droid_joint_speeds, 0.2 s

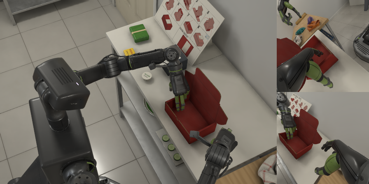R joints 85 52 -73 96 91 -55 16, 555 -156 1042, 0 30 -95, 85 50 15, 70, tips 15 5 124, 24 89 126, 6 89 125, -10 41 66, -21 39 60. L joints 57 30 -38 73 85 -94 -62, 536 175 906, 1 1 -100, 3 100 1, 96, tips 15 12 123, 23 -104 125, 6 -106 125, -10 -41 72, -21 -39 60. Torso joints 396. Base. Camera 89 -696 2244, 18 58 -80, 95 -32 -2

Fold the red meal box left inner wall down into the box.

[0.00, 0.01, 0.00, 0.03, -0.01, 0.00, 0.02, 0.28, 0.000, 0.000, 0.000, 0.000, 0.000, 0.000, 0.000, 0.000, 0.000, 0.000, 0.000, 0.000, 0.000, 0.000, 0.000, 0.23, 0.17, 0.16, 0.23, 0.20, -0.34, 0.29, 0.00, 0.000, 0.000, 0.000, 0.000, 0.000, 0.000, 0.000, 0.000, 0.000, 0.000, 0.003, -0.021, 0.000, 0.000, 0.000, 0.000, 0.000, 0.000, 0.00]
